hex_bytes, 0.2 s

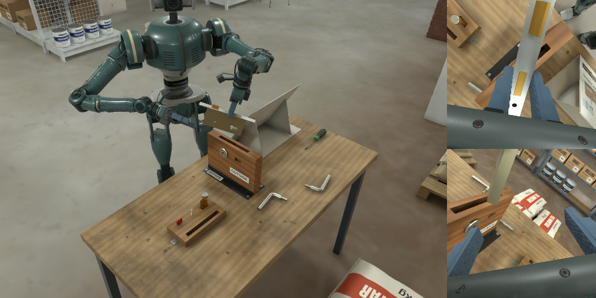R -140 816 1253, 92 22 -32, -10 -66 -74, 102. L 29 773 1266, -29 96 -1, 14 6 99, 22. Base. Camera 1131, 0 60 80, 100 0 0

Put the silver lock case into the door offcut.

72E803829781809AA11347A67FA7F778C6B1A62FF9800800800
